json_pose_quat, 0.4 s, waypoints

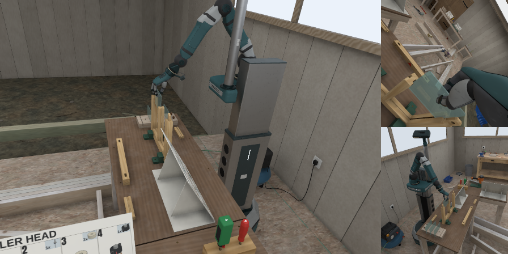R 138 514 328, 16 4 -99, -4 100 3, 0, tips 15 39 124, 21 53 126, 4 53 125. Base. Camera -1251 885 929, 80 -34 -49, -35 -93 9
{"arm": {"position": [0.138, 0.514, 0.328], "rotation": [0.082, -0.021, 0.996, 0.018], "gripper": 0.000, "thumb": [0.015, 0.039, 0.124], "index": [0.021, 0.053, 0.126], "middle": [0.004, 0.053, 0.125]}, "base": [0.000, 0.000, 0.000]}

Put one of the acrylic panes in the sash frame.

{"arm": {"position": [0.139, 0.514, 0.206], "rotation": [0.082, -0.021, 0.996, 0.019], "thumb": [0.015, 0.046, 0.122], "index": [0.021, 0.049, 0.124], "middle": [0.004, 0.050, 0.124]}}
